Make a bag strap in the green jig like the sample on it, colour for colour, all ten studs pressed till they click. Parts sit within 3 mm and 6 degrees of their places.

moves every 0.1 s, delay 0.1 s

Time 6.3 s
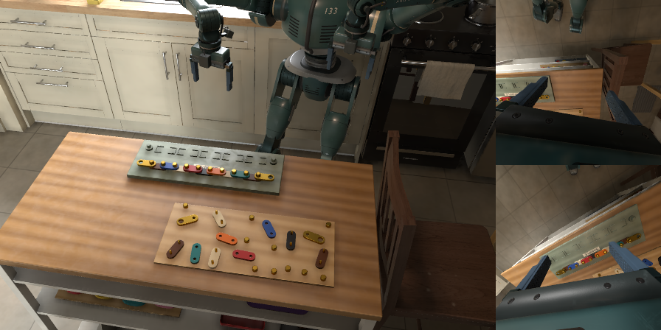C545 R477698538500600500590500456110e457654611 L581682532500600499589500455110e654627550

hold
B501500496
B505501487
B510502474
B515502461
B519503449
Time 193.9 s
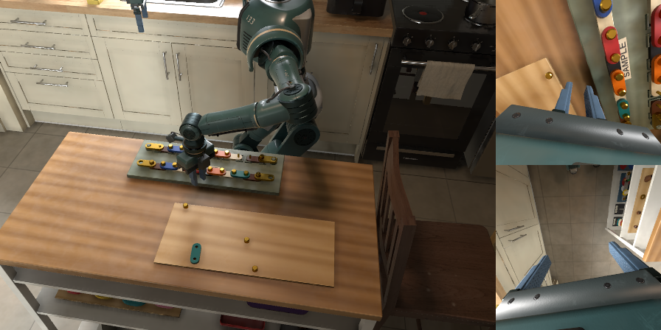C545 R404698642499600500504500400110e459653694 L467746474498600500570501572024e537661468

L529500452500502500500e518485507
L529500452500502500500
L530500452499502499500
L529500452499502499500
L528500453500502500500
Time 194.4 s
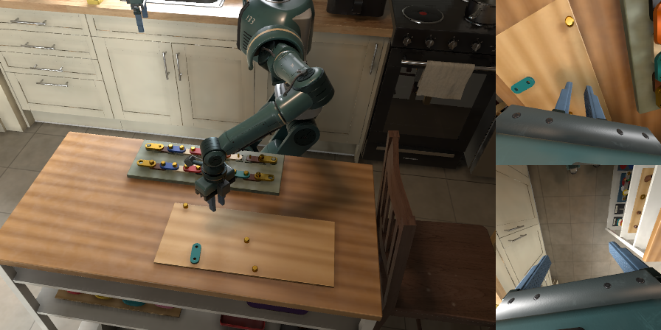C545 R404698642499600500504500400110e459653694 L481746451498600500572501570024e544655471

L529500452500502500500
L530499452500502500500
L529500453500502500500
L528500453499502500500
L528502454499502499500
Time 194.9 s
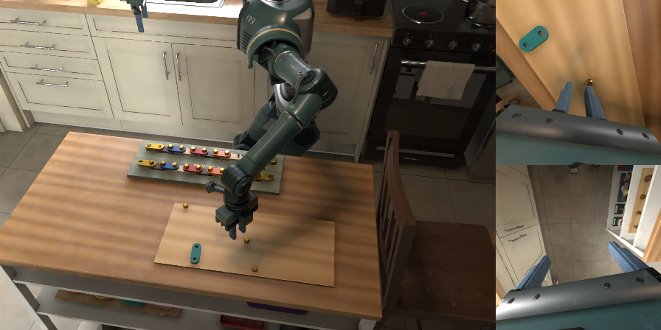C545 R404698642499600500504500400110e459653694 L496746425498600501574501567024e546657471

L525507459500502499500
L520511466500502500500
L513513479
L506512490499501500500
L502507497
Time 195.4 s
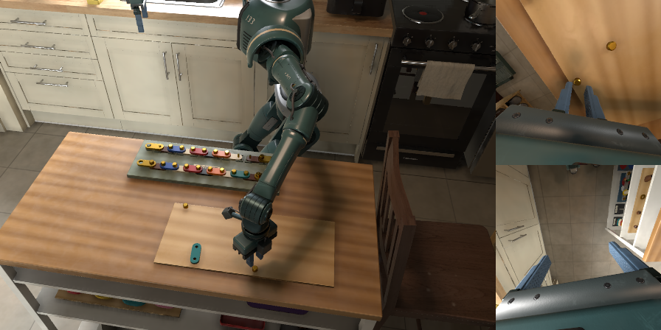C545 R404698642499600500504500400110e459653694 L506751408498600501576501565024e540666468

L500503499
hold
L500500500
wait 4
L500506500
L500512500
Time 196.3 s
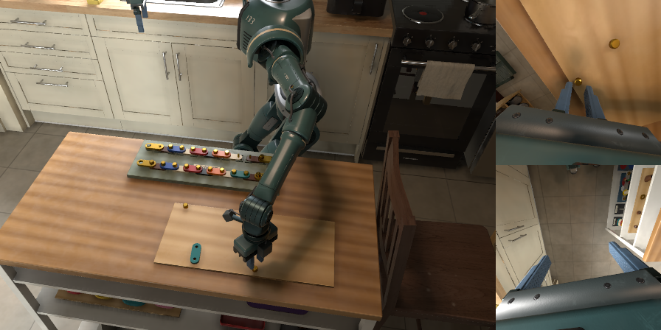C545 R404698642499600500504500400110e459653694 L506752408498600500576502565024e540666468

L499516501
L499514500
L500511500
L500508500
hold
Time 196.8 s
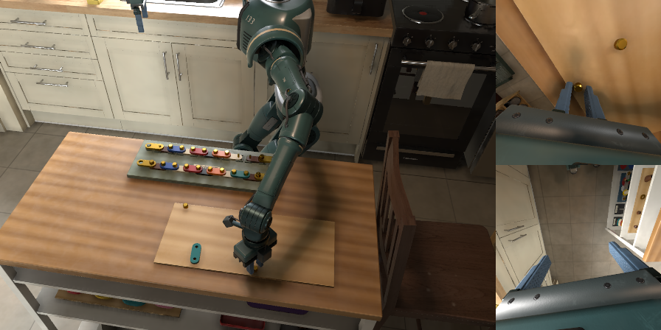C545 R404698642499600500504500400110e459653694 L506758408498600500576501565024e538669467

hold
hold
L501500500500500500476
hold
L500500500
hold
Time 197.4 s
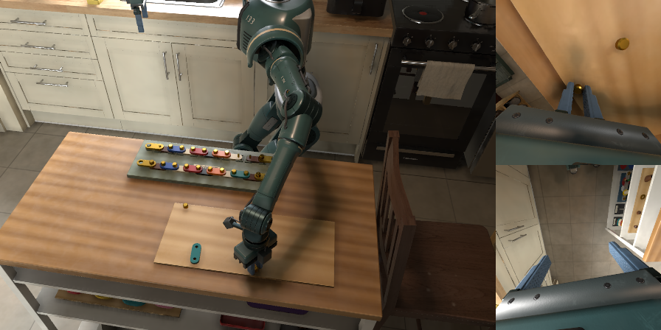C545 R404698642499600500504500400110e459653694 L506759408498600500576502565015e537669467

hold
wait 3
L500494500
L499486501
L495474507500501500500e514488504
L489468515500503500500
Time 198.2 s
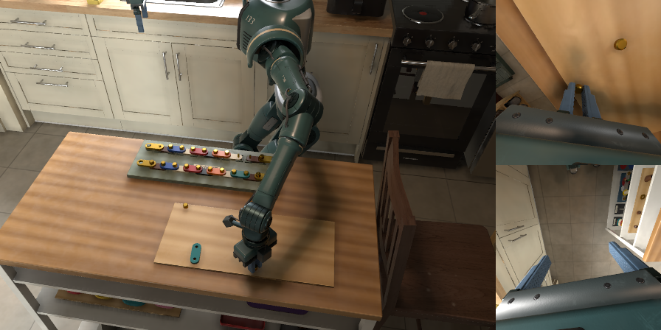C545 R404698642499600500504500400110e459653694 L506757408498600500576502565015e538668467

L481472528500504500500
L474482539501505500500
L469492545501506500500
L469498546500506500500
L469501546500505500500
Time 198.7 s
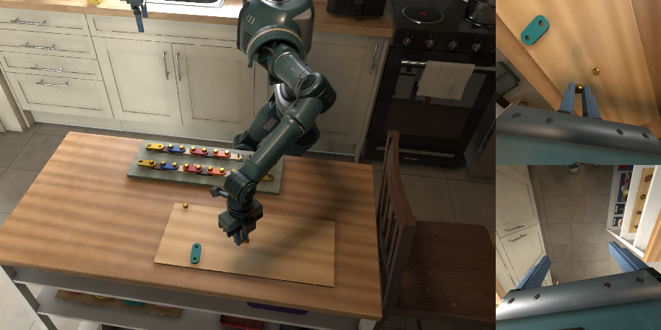C545 R404698642499600500504500400110e459653694 L495745424498600500581501559015e546658471

L469501546501505500500
L468501546501505500500
L468500546500505500500
L468500547500506500500e490511495
L469500547501506500500
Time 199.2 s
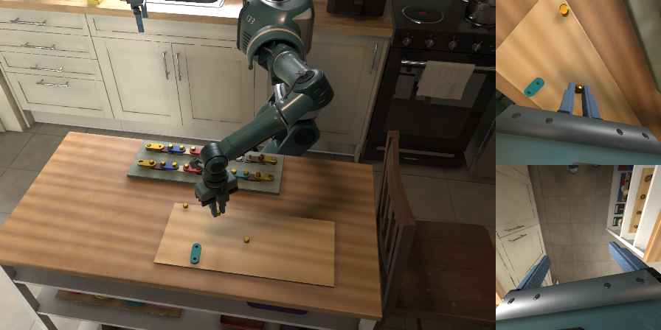C545 R404698642499600500504500400110e459653694 L479745449499600500586501551015e543657470

L468501546501505501500
L469501546500505500500
L469501547500505500500
L469501547500505500500
L468501547501506500500
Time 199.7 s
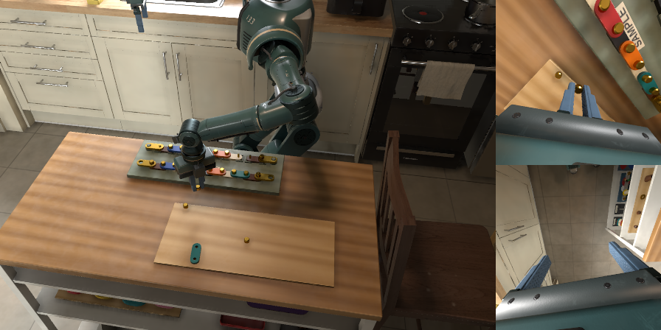C545 R404698642499600500504500400110e459653694 L461745476499600500591501541015e531670466

L468500546501506500500
L468500546500505500500
L469501546500505500500
L469501547500505500500
L469500546500505501500
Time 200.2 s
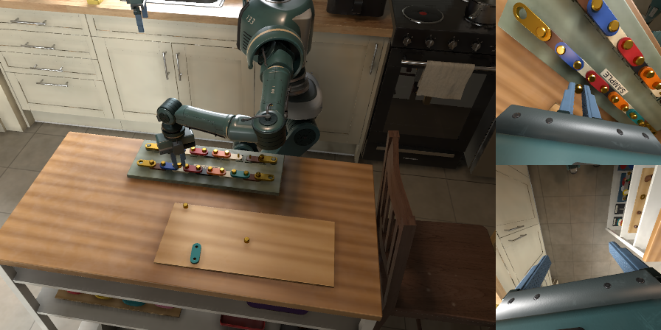C545 R404698642499600500504500400110e459653694 L445745501499600500595501532015e510692469

L468500547500506501500e452527521
L469501546500506500500
L472502541500505500500
L477504535500505500500
L486508521500505500500
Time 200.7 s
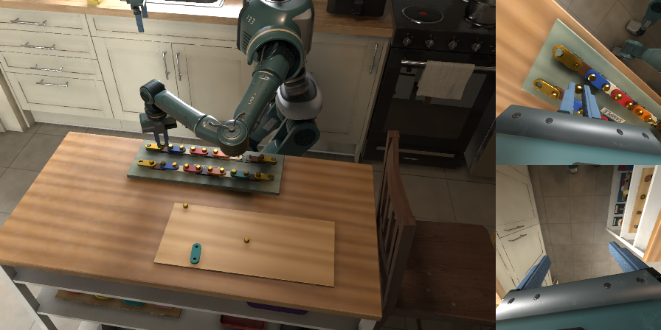C545 R404698642499600500504500400110e459653694 L429745524499600500597501522015e488703481

L494510509500504501500
L500508501
hold
hold
hold
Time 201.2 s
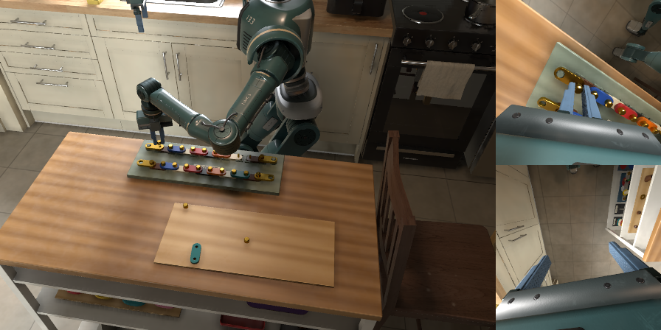C545 R404698642499600500504500400110e459653694 L427748528498600500598502518015e487705482

hold
hold
L499499500
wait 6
L500503499500500499500
L500506499
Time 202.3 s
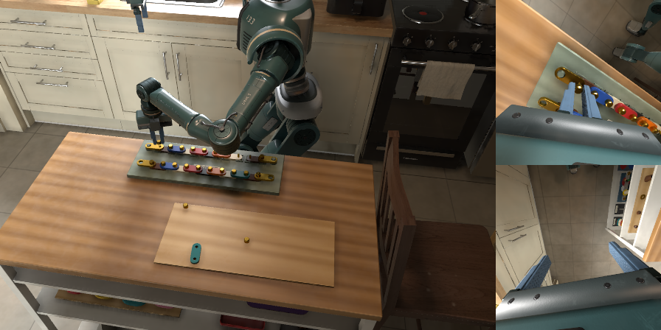C545 R404698642499600500504500400110e459653694 L426748528499600500598501518015e486705483

L500507500
L500506500
L500504500
L500503500
L500502500
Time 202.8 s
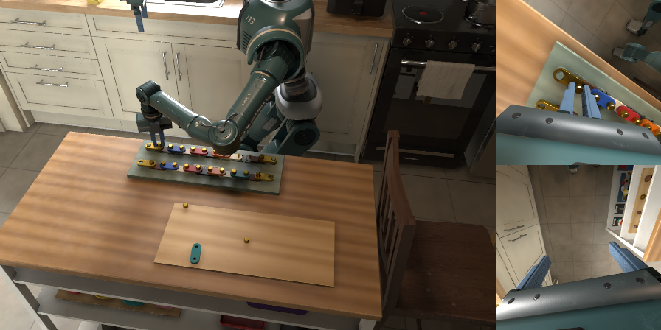C545 R404698642499600500504500400110e459653694 L426751528499600500598501518015e487706483

hold
hold
L500500500500501500510
L500500500500501500508
hold
hold
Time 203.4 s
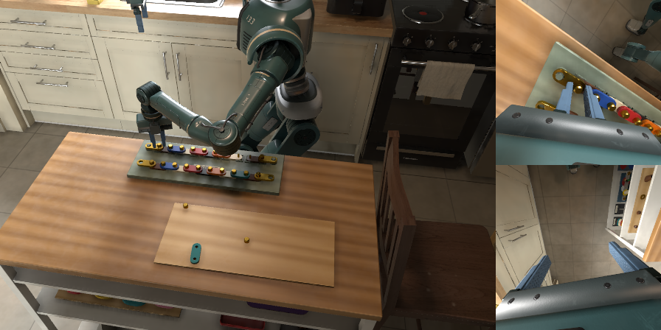C545 R404698642499600500504500400110e459653694 L426751528499600500599501517023e487706483

L500499500
L500494500
L500489500501499500477
L500491500
L500496500500500500500
hold
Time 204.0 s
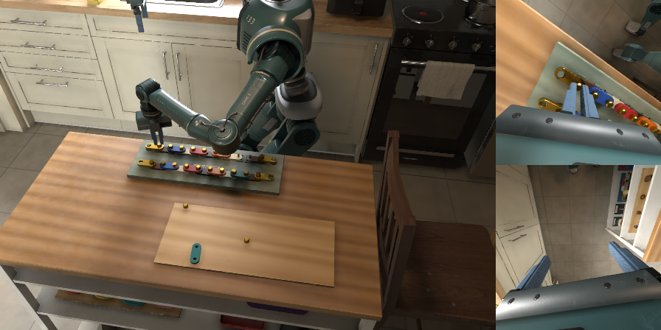C545 R404698642499600500504500400110e459653694 L426748528499600501598501518000e487705483

L500501500
L500504500
L500508500
L500510500
L500511500
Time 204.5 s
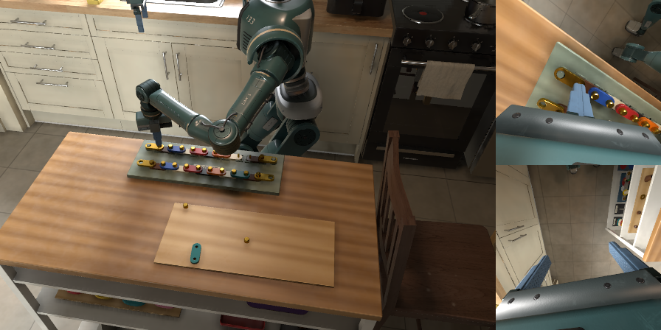C545 R404698642499600500504500400110e459653694 L426749528499600500598501518000e487705483

L500515500
L501518500
L501518500
hold
hold
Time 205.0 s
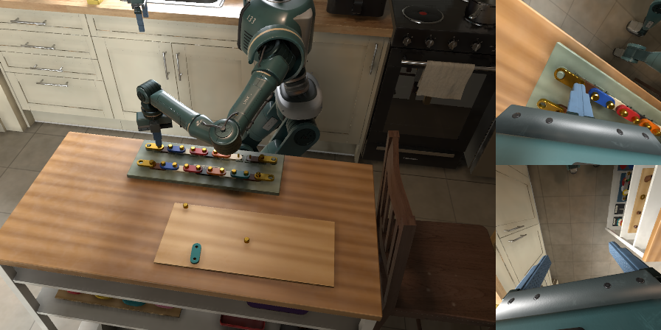C545 R405698643499600500504500400110e459653694 L426750528498600500598502518000e487705483

L501508500
L501499500500500499535
L500493500
L501487496500501500500
L507487482500503500500
L512492466500503500500
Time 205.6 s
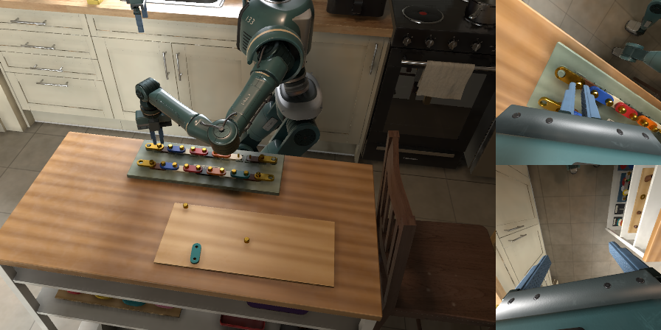C545 R404698642499600500504500400110e459653694 L426747527499600500599501517017e486704482

L517497454500503500500
L519499449500503500500
L519500448500503500500
L519500448500503500500
L519500447500503500500
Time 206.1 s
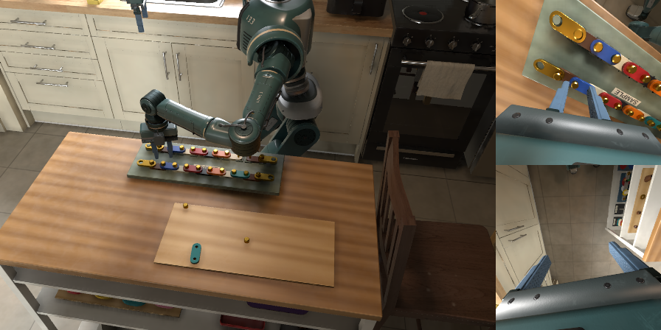C545 R404698642499600500504500400110e459653694 L436745502499600500599501511035e507693470

L520500447500503500500
L519500448500502500500
L519500448500502500500
L520500447500503500500
L520500448500503500500
